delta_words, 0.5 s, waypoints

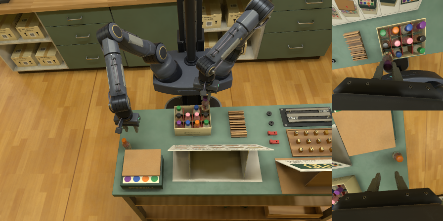R -279 1102 636, 0 100 1, -99 0 13, 40. L 88 1072 780, 1 100 -1, -96 1 29, 22. Base. Camera 1255, -8 83 55, 99 10 0

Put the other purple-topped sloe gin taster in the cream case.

R left 46 down 20 near 29 cw 4 L right 0 close 22 B500500500
